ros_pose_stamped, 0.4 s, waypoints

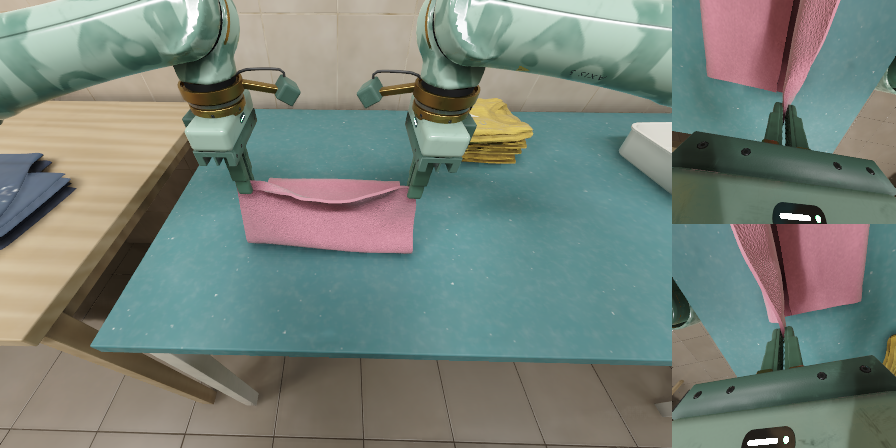R 543 -121 132, 1 1 -100, 100 -3 1, 4. L 554 141 133, 1 0 -100, -100 3 -1, 6. Base. Head 0 49. Camera 235 0 399, 66 0 -75, 0 -100 0
right_pose: {position: {x: 0.5429, y: -0.1214, z: 0.1322}, orientation: {x: -0.718, y: -0.696, z: -0.007, w: 0.001}}
right_gripper: {position: 0.0044}
left_pose: {position: {x: 0.5540, y: 0.1407, z: 0.1329}, orientation: {x: -0.695, y: 0.719, z: -0.005, w: 0.002}}
left_gripper: {position: 0.0060}
base: {forward: 0.0000, left: 0.0000, turn_left: 0.000}
head: {pan: -0.001, tilt: 0.851}

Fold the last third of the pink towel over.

right_pose: {position: {x: 0.5844, y: -0.1230, z: 0.1239}, orientation: {x: -0.719, y: -0.695, z: 0.004, w: 0.012}}
right_gripper: {position: 0.0067}
left_pose: {position: {x: 0.5959, y: 0.1393, z: 0.1239}, orientation: {x: -0.695, y: 0.719, z: 0.006, w: -0.008}}
left_gripper: {position: 0.0073}
head: {pan: -0.002, tilt: 0.851}
